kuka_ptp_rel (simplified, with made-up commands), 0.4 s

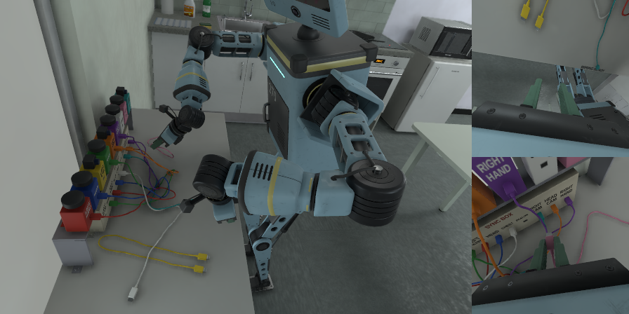R joints 106 2 -125 91 -128 75 -53, 528 -34 111, 63 -23 -74, -36 -93 -1, 15. L joints 123 80 -122 111 -67 86 -154, 316 392 199, -32 -28 -91, 4 -96 29, 34. Torso joints 496. Base. Camera 465 895 798, -21 -76 -62, -98 17 13

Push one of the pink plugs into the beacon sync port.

R: PTP_REL {A1 -6.90, A2 -3.21, A3 -3.97, A4 -14.65, A5 -7.75, A6 -17.74, A7 -11.96}
R: GRIP(0.0)
L: PTP_REL {A1 0.01, A2 0.05, A3 0.00, A4 0.05, A5 -0.02, A6 0.01, A7 0.01}
